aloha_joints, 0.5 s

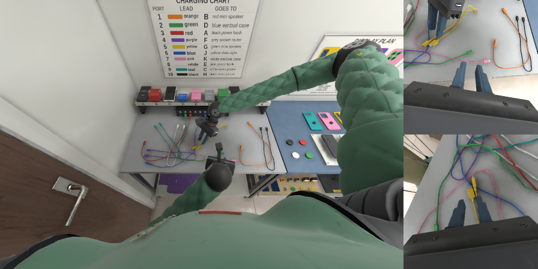R joints 88 41 -124 114 101 -41 -61, 572 -88 858, -24 41 -88, 86 51 0, 25. L joints 1 7 -62 136 -21 -95 31, 401 -151 945, 61 -28 -74, -41 -91 1, 21. Torso joints 800. Base. Head -9 54. Camera 132 -15 1549, 57 -9 -82, -16 -99 0
[0.021, 0.131, -1.084, 2.376, -0.362, -1.652, 0.541, 0.19, 1.537, 0.719, -2.167, 1.991, 1.763, -0.716, -1.069, 0.23, 0.800, 0.000, 0.000, 0.000, -0.164, 0.948]

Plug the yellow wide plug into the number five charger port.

[0.021, 0.131, -1.083, 2.376, -0.361, -1.652, 0.541, 0.19, 1.495, 0.731, -2.170, 1.960, 1.750, -0.712, -1.134, 0.20, 0.800, 0.000, 0.000, 0.000, -0.163, 0.947]
